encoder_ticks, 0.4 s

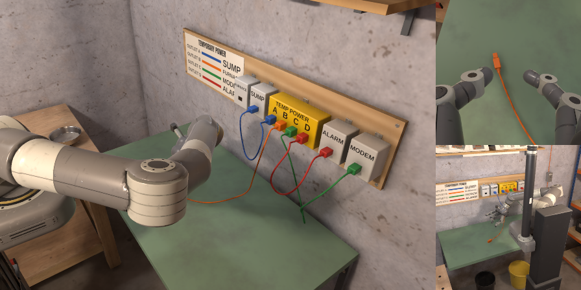R joints 60 87 74 112 138 -58 -141, 525 136 171, -8 63 -77, 98 17 4, 41, tips 0 -33 176, 30 123 158, 0 31 178, -30 125 157. Torso joints 984. Camera 150 -733 887, 44 70 -57, 84 -54 -1
2727,3040,2885,3326,3616,1394,449,41,0,-33,176,30,123,158,0,31,178,-30,125,157,984

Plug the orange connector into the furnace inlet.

2656,3134,2886,3234,3630,1243,350,42,0,-33,176,30,126,155,0,32,178,-30,124,157,984
